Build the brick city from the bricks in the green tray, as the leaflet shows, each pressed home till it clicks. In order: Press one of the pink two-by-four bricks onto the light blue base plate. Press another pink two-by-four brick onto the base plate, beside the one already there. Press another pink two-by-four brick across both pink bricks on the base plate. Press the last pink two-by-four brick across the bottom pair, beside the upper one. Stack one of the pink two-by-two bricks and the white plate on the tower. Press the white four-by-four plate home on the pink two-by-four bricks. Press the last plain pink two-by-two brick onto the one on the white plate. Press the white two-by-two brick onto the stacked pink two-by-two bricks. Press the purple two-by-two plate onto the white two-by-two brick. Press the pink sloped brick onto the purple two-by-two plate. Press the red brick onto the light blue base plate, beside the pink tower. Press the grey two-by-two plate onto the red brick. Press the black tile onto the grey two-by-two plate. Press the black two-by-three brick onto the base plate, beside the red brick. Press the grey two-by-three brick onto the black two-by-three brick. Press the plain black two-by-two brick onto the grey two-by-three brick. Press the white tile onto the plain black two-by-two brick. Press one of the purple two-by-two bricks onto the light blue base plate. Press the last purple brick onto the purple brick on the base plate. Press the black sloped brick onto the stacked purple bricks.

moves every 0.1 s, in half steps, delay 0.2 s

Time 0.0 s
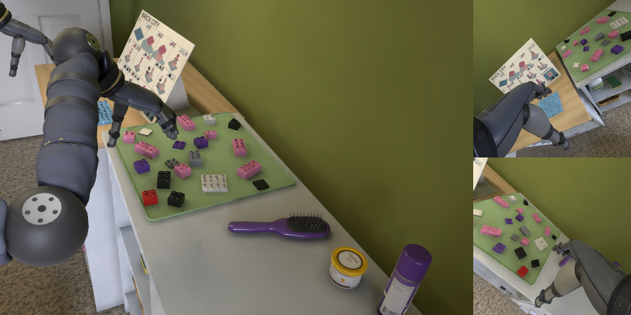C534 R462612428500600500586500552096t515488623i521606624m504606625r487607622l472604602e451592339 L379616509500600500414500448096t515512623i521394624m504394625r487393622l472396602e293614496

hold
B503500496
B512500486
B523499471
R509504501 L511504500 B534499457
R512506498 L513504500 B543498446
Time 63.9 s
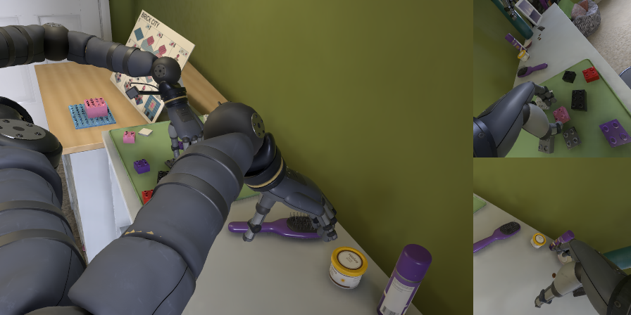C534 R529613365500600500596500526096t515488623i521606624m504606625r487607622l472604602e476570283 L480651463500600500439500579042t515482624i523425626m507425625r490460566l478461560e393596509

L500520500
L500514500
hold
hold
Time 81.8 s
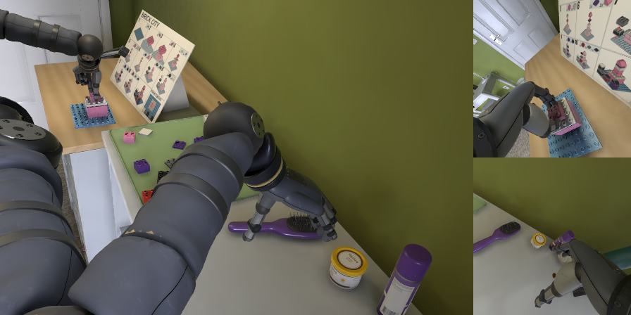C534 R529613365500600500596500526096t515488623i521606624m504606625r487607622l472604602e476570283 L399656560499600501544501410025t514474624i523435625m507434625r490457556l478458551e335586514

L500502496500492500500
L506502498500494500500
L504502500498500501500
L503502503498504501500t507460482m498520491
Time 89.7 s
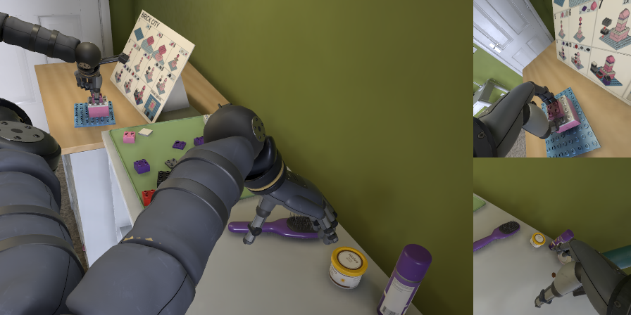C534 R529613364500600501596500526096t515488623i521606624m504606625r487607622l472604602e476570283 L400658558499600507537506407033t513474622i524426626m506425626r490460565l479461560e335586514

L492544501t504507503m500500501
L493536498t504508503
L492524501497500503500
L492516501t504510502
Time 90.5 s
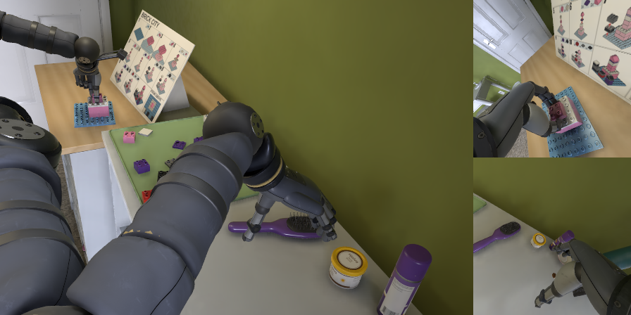C534 R529612365500600500596500526096t515488623i521606624m504606625r487607622l472604602e476570283 L399658559500600501537500407038t517480626i524428626m506428626r490460565l479461560e334586514

Lt497495498
L499506498t497494498
L499488498
L501464497m500501500
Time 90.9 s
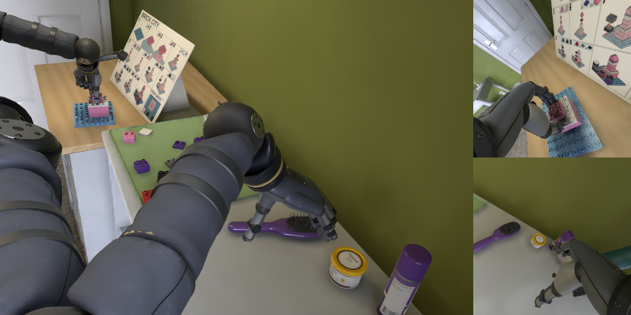C534 R529612365500600501596500526096t515488623i521606624m504606625r487607622l472604602e476570283 L399658559500600502537502407039t516481625i524427626m506427625r490460565l479461560e334586514

L512440485499502498500
L523432464500504500500t500503501i500497500m500498500
L538444441498508501500
L553464425498510501500t500502500m500497500e527486509
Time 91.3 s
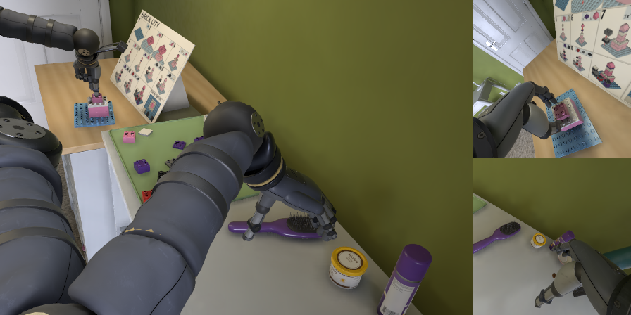C534 R529612365500600500596500526096t515488623i521606624m504606625r487607622l472604602e476570283 L401647555500600501536501407037t515479624i524427626m506427626r490460565l479461560e333583514

L559482417498512501500e537488514
L560490414500512500500e547494513
L559494412500512500500e554500512
L559494412498512501500e560500512
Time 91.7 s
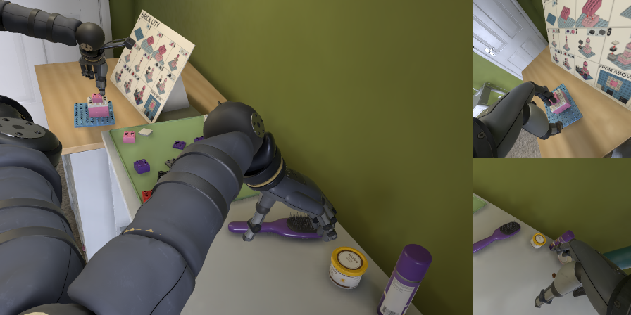C534 R529613365500600500596500526096t515488623i521606624m504606625r487607622l472604602e476569283 L412642540500600501529501404042t515481624i524425626m506425626r490460565l479461560e338581515

L557496413498512501500e567500509
L560496414498512501500e573500507
L560500414498512501500e579500505
L558504415499512498500e581502500
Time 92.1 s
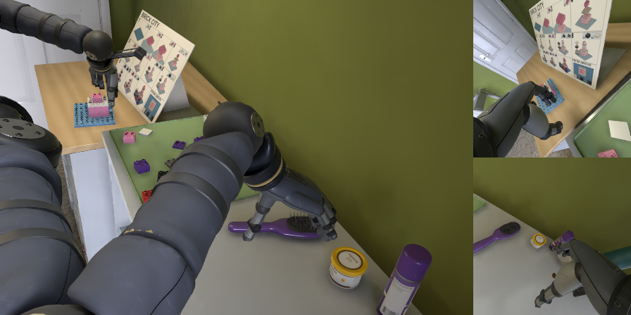C534 R529612365500600500596500526096t515488623i521606624m504606625r487607622l472604602e476570283 L426640519500600501519501402042t515481624i524425626m506425626r490460565l479461560e355581518

L551518424499512498500e576496493
L541530438498510501500e569498492
L527536462e545506494
L513538483
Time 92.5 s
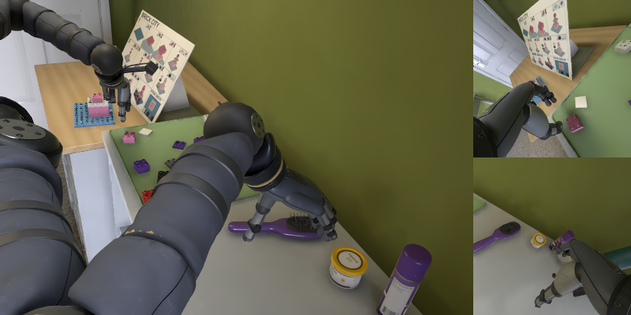C534 R529613365500600500596500526096t515488623i521606624m504606625r487607622l472604602e476570283 L436643504500600500512500401042t515481624i524425626m506425626r490460565l479461560e368581517

L502526495
hold
hold
hold
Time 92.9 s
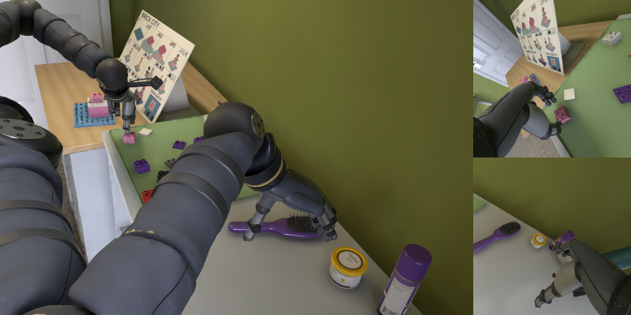C534 R529613365500600500596500526096t515488623i521606624m504606625r487607622l472604602e476570283 L439649500500600500510500401042t515481624i524425626m506425626r490460565l479461560e375583516

L502510499
L502522499502498499500
L502528499
L500526500500500500500
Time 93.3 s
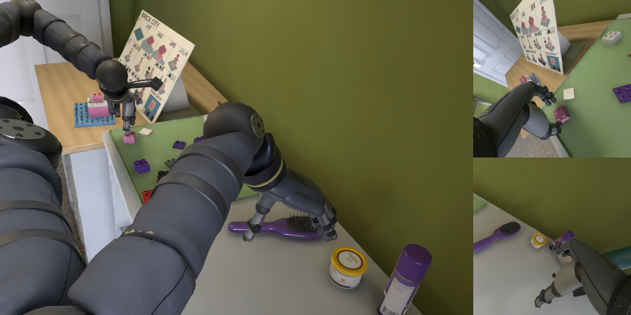C534 R529613365500600500596500526096t515488623i521606624m504606625r487607622l472604602e476570283 L439651500500600500511500401042t515481624i524425626m506425626r490460565l479461560e375584516

L500520500
L500514500
hold
L500502500
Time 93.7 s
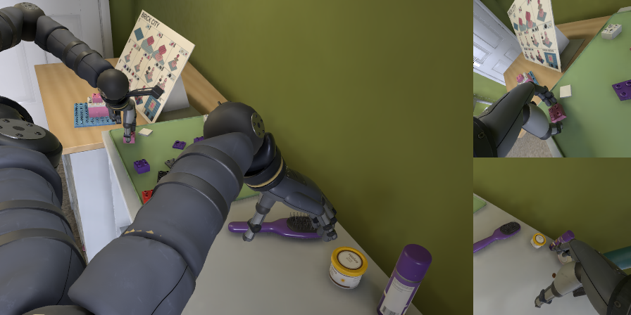C534 R529613365500600500596500526096t515488623i521606624m504606625r487607622l472604602e476570283 L439656500500600500511500401042t515481624i524425626m506425626r490460565l479461560e376587516

Lt500496500i500505500m500505500
Lt500495500i500506500m500506500
Lt500495500i500506500m500506500
Lt500496500i500506500m500506500
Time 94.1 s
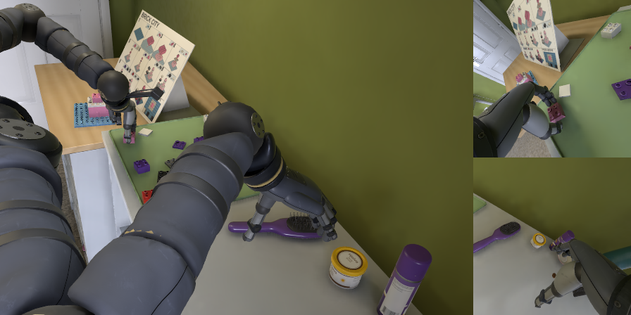C534 R529613365500600500596500526096t515488623i521606624m504606625r487607622l472604602e476570283 L439656500500600500511500401038t515480624i524427626m506427626r490460565l479461560e376588516

Lt500496500i500506500m500506500
Lt500501500i500506499m500506499
Lt501486497i499507498m500507497r500500499l500499499
Lt503469490i498513496m499512494r500500497l501500497
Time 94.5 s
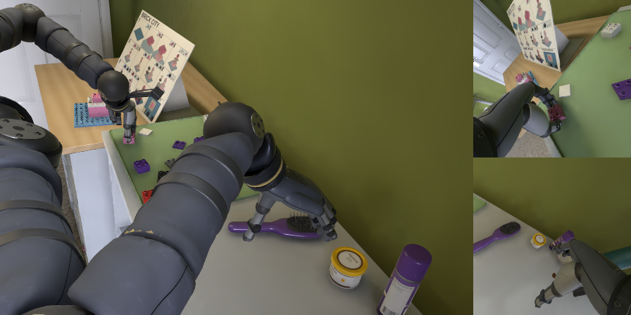C534 R529613365500600500596500526096t515488623i521606624m504606625r487607622l472604602e476570283 L439656500500600500511500401029t515477625i524433626m506433626r490460565l479461560e376588516

Lt505457481i497518493m499517491
Lt505459482m499517492r500500497l501500497
Lt505459481i498521492m499520491r500500497l501500497
Lt504460482i498522492
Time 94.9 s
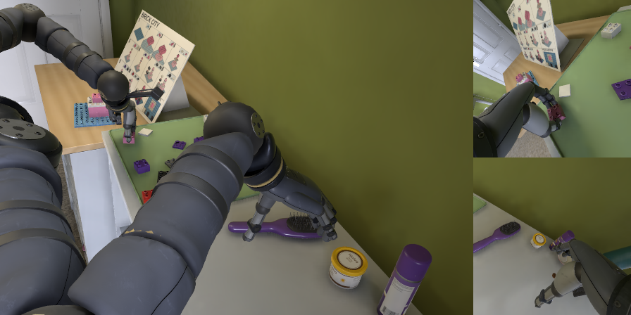C534 R529613365500600500596500526096t515488623i521606624m504606625r487607622l472604602e476570283 L439656500500600500511500401025t515474624i523434625m506434625r491460563l479461557e376587516

Lr500500497l500500498
L500496500r499500497l500500498
L497480503
L493462511500498500500r500499498l500499498
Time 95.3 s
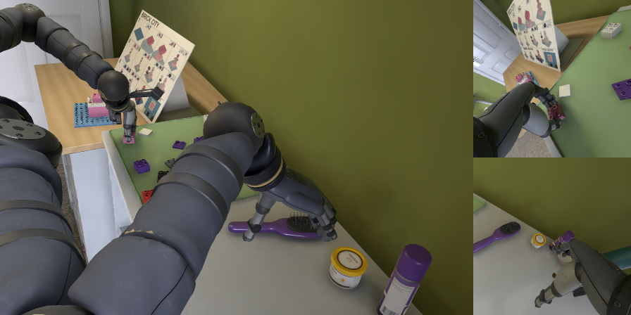C534 R529613365500600500596500526096t515488623i521606624m504606625r487607622l472604602e476570283 L439656500500600500511500401025t515474624i524434625m505434625r491460560l479461555e376588516

L479454531
L465452551500496500500e442468511
L453462570500494500500r499499499l500499499e426472508
L448474579500494500500e420482504
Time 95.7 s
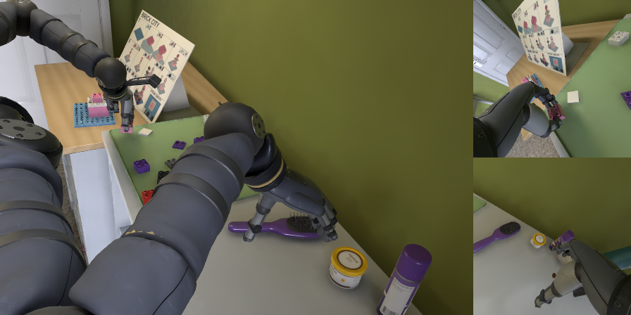C534 R529613365500600500596500526096t515488623i521606624m504606625r487607622l472604602e476570283 L435647506500600500513500401025t515474624i524434625m505434625r491459557l479460552e368582517

Re498494501 L445482582500492500500e419486500
Re500506500 L446486584500492500500r500498499l500499499e422490497
L444488585500492500500e429498492
L444488585502494499500e432496489
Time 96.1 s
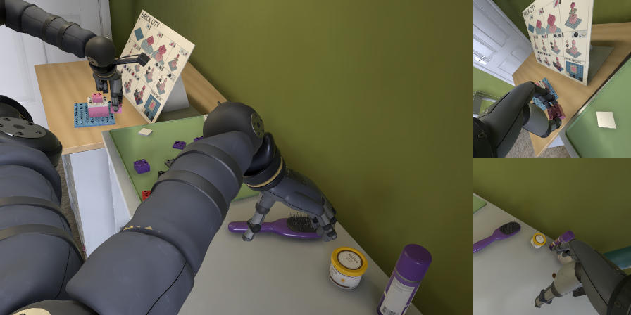C534 R529613365500600500596500526096t515488623i521606624m504606625r487607622l472604602e476569283 L424642524500600500518500402025t515474624i524434625m505434625r490459556l478459552e351579517

L444492585502494499500e440498488
L446494584500492500500e446502488
L446498584500492500500e457500488
L445504582502494499500
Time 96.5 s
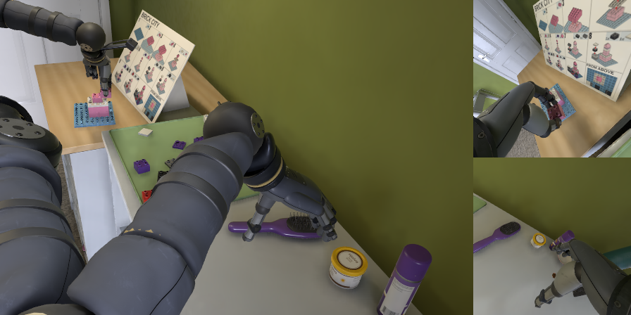C534 R529612365500600500596500526096t515488623i521606624m504606625r487607622l472604602e476569283 L412640542500600500523500403025t515474624i524434625m505434625r490457556l478458551e337579515

L452516573503494501500
L461530557
L476536534500496500500
L489536517
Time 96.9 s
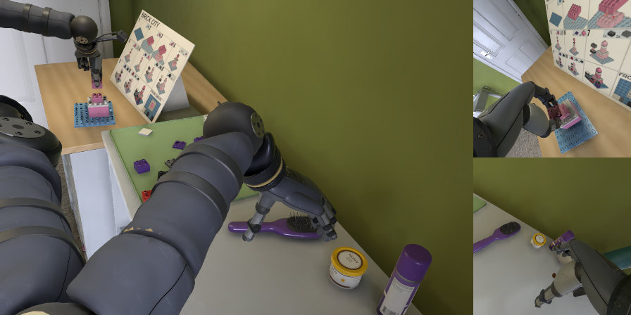C534 R529613365500600500596500526096t515488623i521606624m504606625r487607622l472604602e476569283 L402643557500600500527500404025t515474624i524434625m505434625r490457556l478458551e332579513

L498522505
L500508500
hold
hold
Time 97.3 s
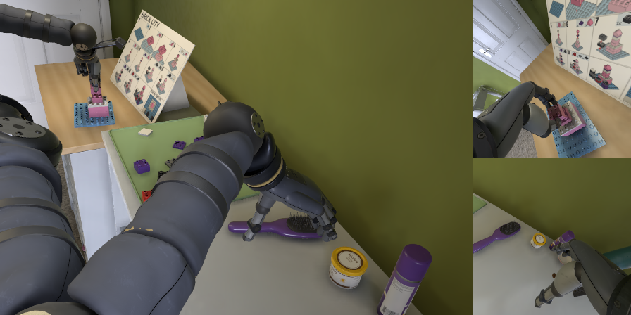C534 R529613365500600500596500526096t515488623i521606624m504606625r487607622l472604602e476569283 L400649560500600500529500404025t515474624i524434625m505434625r490457556l478458551e331582513

L501506497502496499500
L501512497502494499500
L501512497500496500500
L500508500
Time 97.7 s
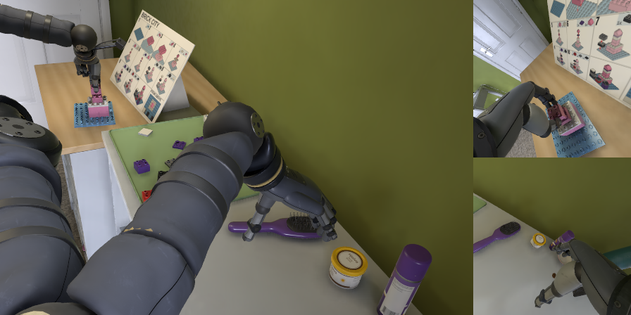C534 R529613365500600500596500526096t515488623i521606624m504606625r487607622l472604602e476569283 L400650560500600501530501405025t515474624i524434625m505434625r490457556l478458551e332582513

L498504501500496500500
L499502498
L501502497
L504502499500504500500
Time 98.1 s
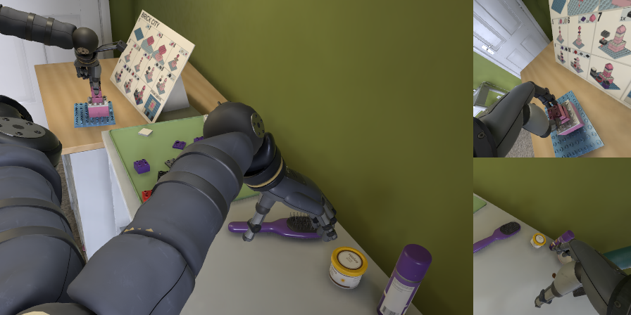C534 R529613365500600500596500526096t515488623i521606624m504606625r487607622l472604602e476569283 L400651560500600501533501406025t515474624i524434625m505434625r490457556l478458551e333582514

L503502501500506500500
L501502502500506500500
L497500503500502500500
L497502503500496500500
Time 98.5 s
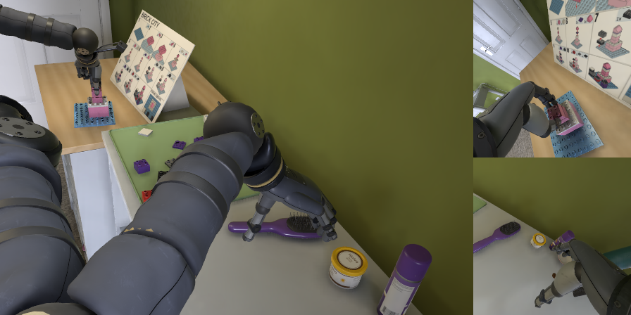C534 R529613365500600500596500526096t515488623i521606624m504606625r487607622l472604602e476569283 L401651560500600501530501405025t515474624i524434625m505434625r490457556l478458551e333582514

L498502501500494500500
L499502498
L499504498
L499506498500502500500
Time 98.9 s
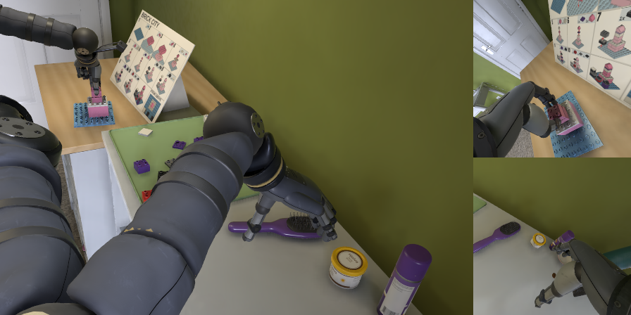C534 R529613365500600500596500526096t515488623i521606624m504606625r487607622l472604602e476569283 L400651560500600501532501405025t514474624i524434625m505434625r490457556l478458551e333583514

L502512499
L500516500
L500520500i497523492m500520492
L499524498
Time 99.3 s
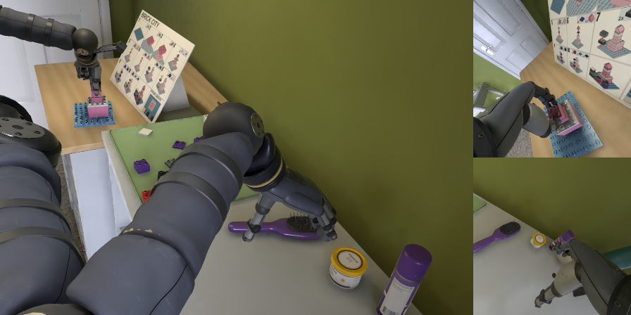C534 R529613365500600501596500526096t515488623i521606624m504606625r487607622l472604602e476569283 L400652560501600501531501405025t514474624i524434625m505434625r490457556l478458551e332583514

hold
hold
L500514500
L500508500
hold
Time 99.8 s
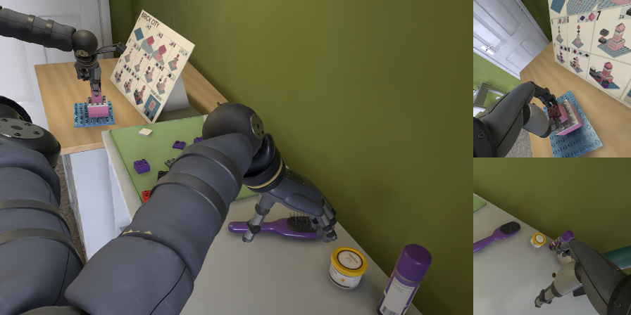C534 R529613365500600501596500526096t515488623i521606624m504606625r487607622l472604602e476569283 L400652560501600502532501405025t514474624i524434626m506434625r490457556l478458551e333583514

hold
hold
L502504499
L502500499t503469489i497518494m500515494
Lt501489497i499506498m500506498
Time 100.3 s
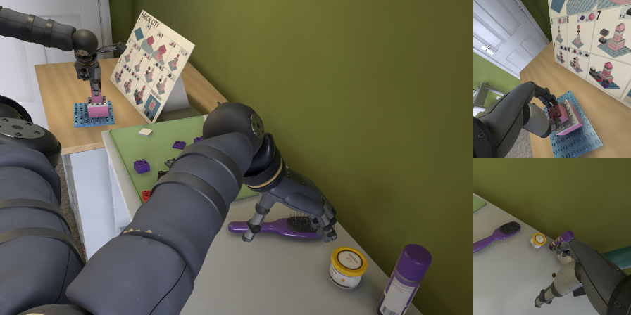C534 R529613365500600501596500526096t515488623i521606624m504606625r487607622l472604602e476569283 L400652560501600501532501405025t514474624i524434626m506434626r490457556l478458551e332583514

Lt500501500i500499500m500499500
Lt500502500i500498500m499498500
Lt500503500i500497500m499497500
Lt500503500i500496500m500496500
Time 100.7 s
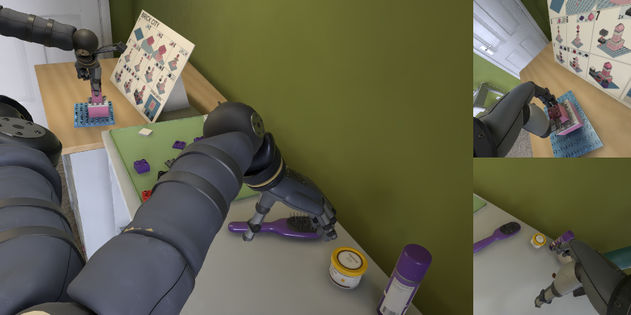C534 R529613365500600500596500526096t515488623i521606624m504606625r487607622l472604602e476569283 L400652560500600501531501405029t514476624i524433626m506432626r490457556l478458551e333583514

Lt500505500i500494500m500494500r500502504l500502504
Lt500503500m501496500r500501504l500501503
Lt501501500i499498499r500502507l501502506
Lm501500499
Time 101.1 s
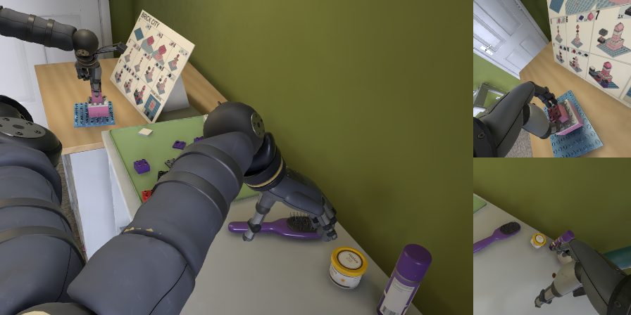C534 R529613365500600500596500526096t515488623i521606624m504606625r487607622l472604602e476569283 L400652560500600501531501405036t514479624i524429626m506428626r490458556l478459552e333583514

L500496500r500500504l500500503
L500478500r500500502l500500502e498488501
L502456495500502500500t500502500i500498500m500498500r500500502l500500502e491482499
L514444476500512500500r500500502e490482495
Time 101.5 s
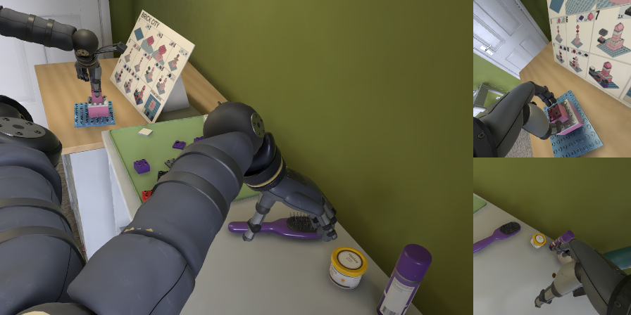C534 R529613365500600500596500526096t515488623i521606624m504606625r487607622l472604602e476569283 L400652560500600501531501405039t515480624i524427625m506426625r490460563l479461557e333583514

L530444453500522500500r500500502
L542460440500530500500
L551478435498536501500
L557490434498538501500
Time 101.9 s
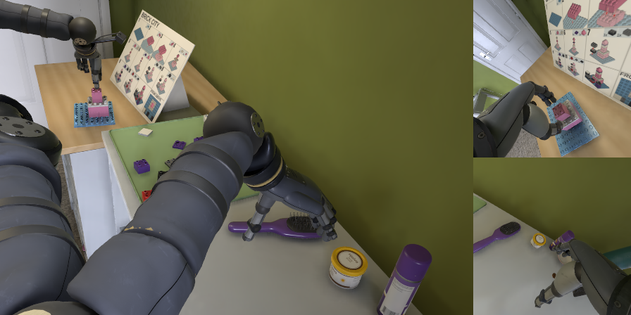C534 R529613365500600500596500526096t515488623i521606624m504606625r487607622l472604602e476569283 L403641555501600501523501403042t515482624i524425625m507425625r490459566l478461559e331579513

L559496436500536500500e522494507
L563500439500536500500e527494509
L564500442500536500500e538492510
L571502449498536501500
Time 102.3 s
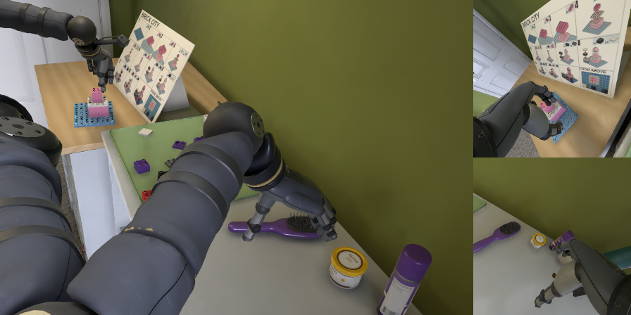C534 R529613365500600500596500526096t515488623i521606624m504606625r487607622l472604602e476569283 L415638541500600501496501400043t515482624i524425625m507424625r490459566l478461559e333579514

L573500454498538501500
L577500461499538498500
L580502468499536498500
L583502476500536500500
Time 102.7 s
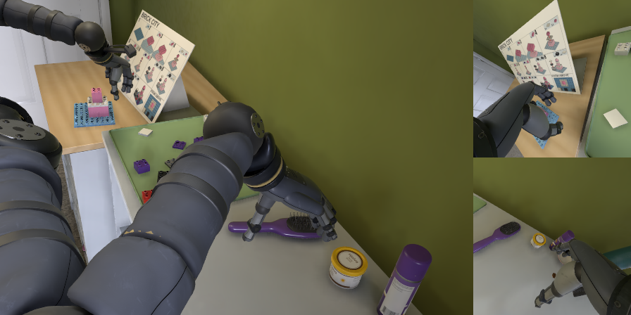C534 R529613365500600500596500526096t515488623i521606624m504606625r487607622l472604602e476570283 L432638528500600500465500406043t515482624i524425625m507424625r490459566l478461559e345577517

L585500482500536500500e555492505
L586500490499536498500
L585500499499536498500
L585500505499536498500
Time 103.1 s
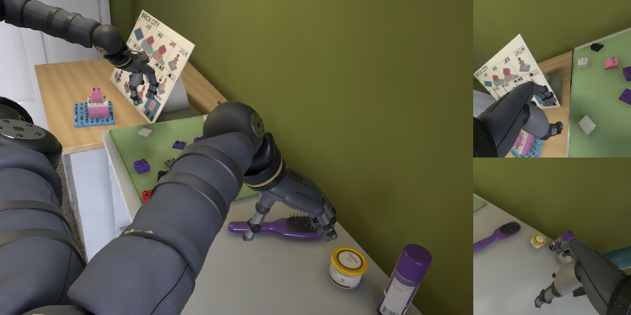C534 R529613365500600500596500526096t515488623i521606624m504606625r487607622l472604602e476570283 L450639523500600500441500419043t515482624i524425625m507424625r490459566l478461559e358577518

L585500511499536498500
L583500518502536499500
L584502525502536499500e562504490
L581506530499536498500e565508487
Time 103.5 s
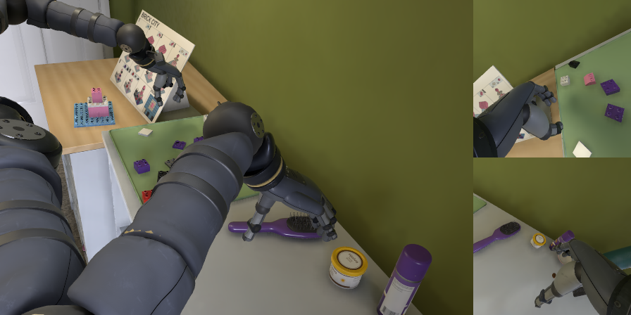C534 R529613365500600500596500526096t515488623i521606624m504606625r487607622l472604602e476570283 L469639524500600499422499438043t515482624i524425625m507424625r490459566l478461559e372578517

L579512535499536498500
L573522537501534497500
L564532534502530499500
L541540523502520499500
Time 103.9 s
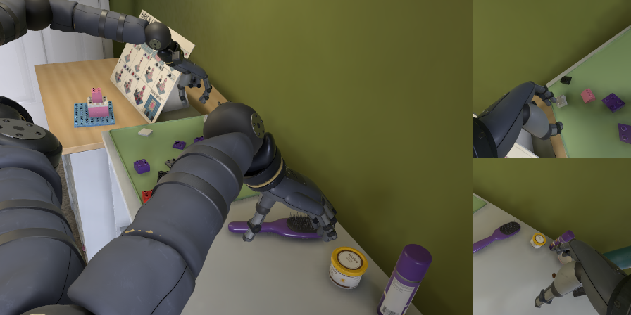C534 R529613365500600500596500526096t515488623i521606624m504606625r487607622l472604602e476570283 L485640529499600499409499458043t515482624i524425625m507424625r490459566l478461559e383580514

L519540512499510498500
L505526507
hold
L498500501502500499500
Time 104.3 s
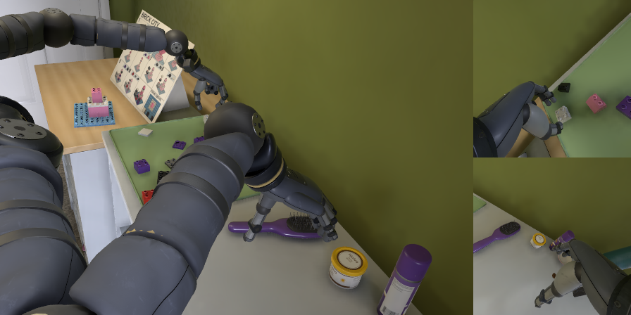C534 R530613365500600500596500526096t515488623i521606624m504606625r487607622l472604602e476570283 L494648534500600499404499474043t515482624i524425625m507424625r490459566l478461559e394588509

L500500500
L500502500
L501512497500502500500
L501522497
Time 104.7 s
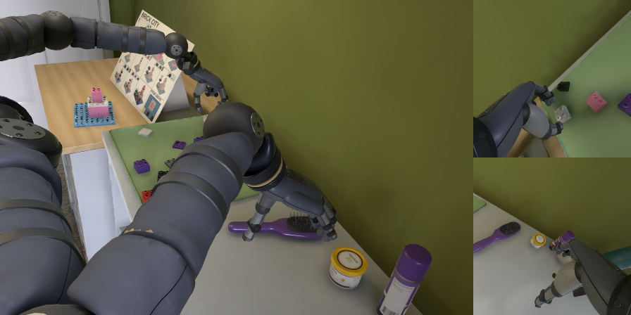C534 R529613365500600500596500526096t515488623i521606624m504606625r487607622l472604602e476570283 L494649535500600500403500474043t515482624i524425625m507424625r490459566l478461559e395589509

L501526497
L500526500
L500522500
L500514500
